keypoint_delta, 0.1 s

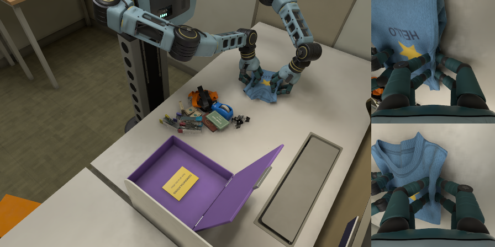R 296 796 907, 27 96 -12, -87 29 40, 1, tips 18 -10 128, 19 8 128, -19 8 128, -19 -10 128. L 398 795 861, -27 96 12, 87 29 -40, 1, tips 19 9 129, 19 -8 129, -19 -9 129, -19 8 129. Base. Camera 1563, 0 77 64, 100 0 0

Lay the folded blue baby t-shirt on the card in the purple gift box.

R500502501501498497509496494t500519489i500472481m500471480r500529480 L500502501494499501502501498t500480489i500530479m500530479r500470479 B500500500
